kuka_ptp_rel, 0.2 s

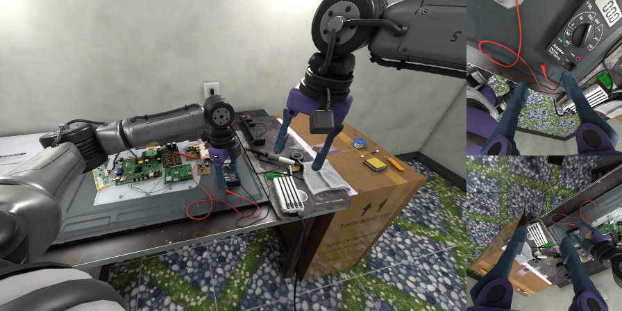R joints 112 -1 -92 78 -68 87 -100, 441 96 303, 2 10 -99, 3 99 10, 60. L joints 64 54 -63 101 81 -93 -44, 487 286 110, 0 -12 -99, 100 3 0, 60. Torso joints 147. Camera 114 45 530, 68 41 -61, 52 -86 0

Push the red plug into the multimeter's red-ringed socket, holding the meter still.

R: PTP_REL {A1 -3.48, A2 2.27, A3 -0.32, A4 3.99, A5 -3.82, A6 -9.00, A7 3.75}
R: GRIP(20.0)
L: PTP_REL {A1 -0.59, A2 -0.10, A3 -0.26, A4 -0.26, A5 -0.46, A6 0.67, A7 -0.70}
L: GRIP(19.8)
